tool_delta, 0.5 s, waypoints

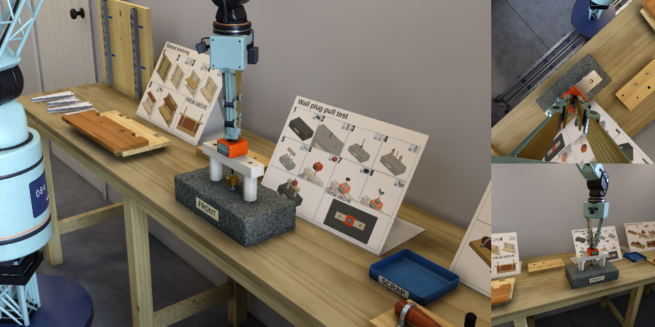R -30 526 1452, 0 100 0, 21 0 98, 16. Base. Camera 766, 0 39 92, 100 -1 0

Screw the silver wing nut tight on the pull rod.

R500500500500500500537 B500500500
